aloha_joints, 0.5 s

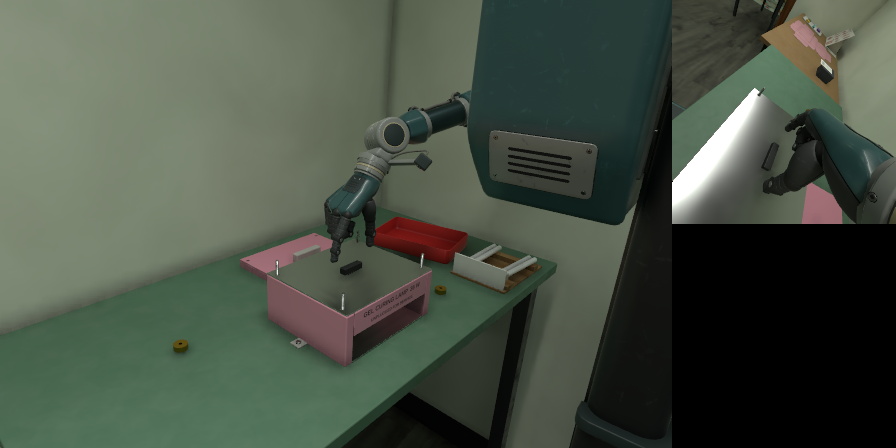R joints 70 56 -96 117 89 -43 -33, 395 -65 952, -1 -1 -100, 6 100 -1, 59, tips 15 -4 124, 15 96 125, 6 44 74, -10 40 66, -22 39 59. Torso joints 808. Camera -114 592 1322, 60 -71 -36, -76 -65 3
[1.216, 0.980, -1.668, 2.049, 1.545, -0.751, -0.569, 0.61, 0.015, -0.004, 0.124, 0.015, 0.096, 0.125, 0.006, 0.044, 0.074, -0.010, 0.040, 0.066, -0.022, 0.039, 0.059, 0.808]

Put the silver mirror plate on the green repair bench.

[1.174, 0.967, -1.673, 2.005, 1.558, -0.717, -0.631, 0.44, 0.015, 0.007, 0.125, 0.015, 0.086, 0.126, 0.006, 0.043, 0.075, -0.010, 0.040, 0.066, -0.021, 0.039, 0.059, 0.808]
